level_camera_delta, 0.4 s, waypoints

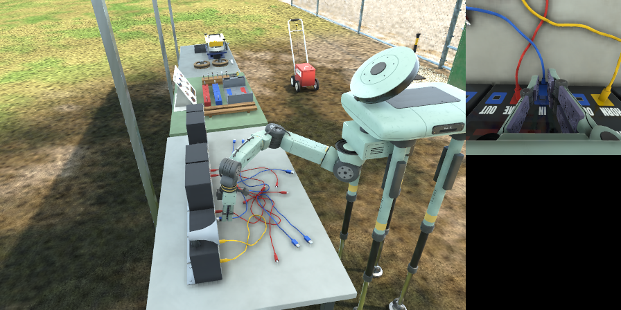R -92 924 990, -14 99 -2, 14 0 -99, 15. Base. Camera 1808, -4 53 85, 100 7 0

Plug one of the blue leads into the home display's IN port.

R487500498499499503493 B500500500
